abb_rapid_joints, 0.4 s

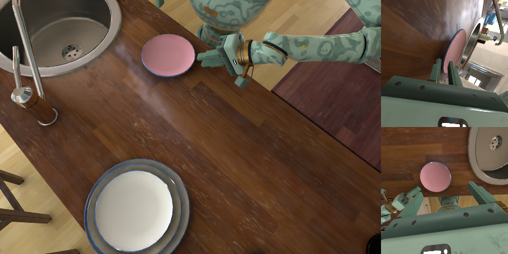R joints 130 17 -98 86 -99 115 -149, 473 -45 232, 0 0 -100, 0 -100 0, 110. L joints 77 69 -85 129 108 -33 66, 418 120 42, 22 -82 -54, 13 -52 84, 18. Torso joints 284. Camera 851 317 622, -36 -18 -92, -53 84 4
T_ROB_R: MoveAbsJ [130.5,16.5,-97.5,86.4,-98.6,114.7,-149.2], vmax, fine, tool0;
T_ROB_R: g_MoveTo 110.0;
T_ROB_L: MoveAbsJ [76.6,69.1,-85.1,128.8,108.0,-32.6,66.2], vmax, fine, tool0;
T_ROB_L: g_MoveTo 18.0;
Set_torso [284.2];

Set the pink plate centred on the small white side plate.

T_ROB_L: MoveAbsJ [75.8,63.6,-86.9,126.9,98.7,-30.4,73.3], vmax, fine, tool0;
